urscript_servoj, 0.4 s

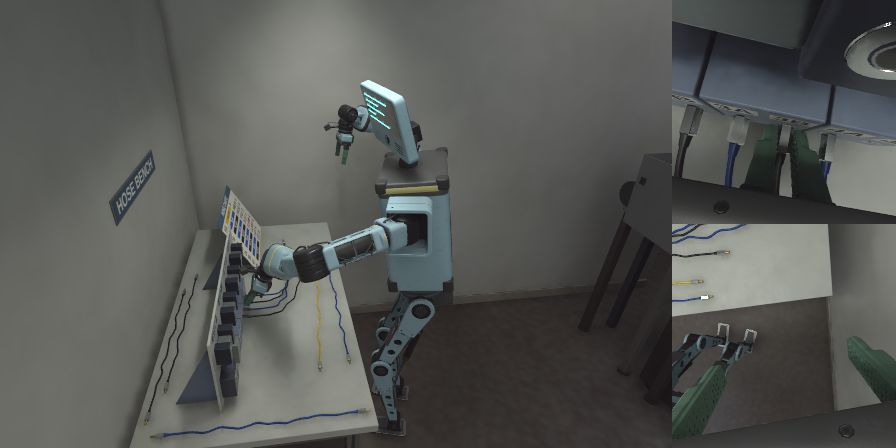R joints 140 73 -98 115 -69 104 -161, 356 -365 428, 14 7 -99, 44 -90 0, 110. L joints 94 44 -113 91 -131 57 -93, 570 317 69, 48 19 -86, 35 -94 -1, 14. Torso joints 507. Base. Camera -15 1429 1085, 19 -85 -49, -98 -22 1
servoj([2.4404, 1.2715, -1.7066, 2.0062, -1.1993, 1.8116, -2.8121]) # right
rq_move(0) # right
servoj([1.6330, 0.7689, -1.9651, 1.5834, -2.2837, 0.9966, -1.6220]) # left
rq_move(224) # left
set_torso([0.507])
set_base([0.000, 0.000, 0.0000])

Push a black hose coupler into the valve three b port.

servoj([2.4413, 1.2716, -1.7059, 2.0064, -1.1992, 1.8122, -2.8119]) # right
servoj([1.6339, 0.7694, -1.9647, 1.5862, -2.2832, 0.9995, -1.6212]) # left
rq_move(198) # left
set_base([0.000, 0.000, 0.0002])
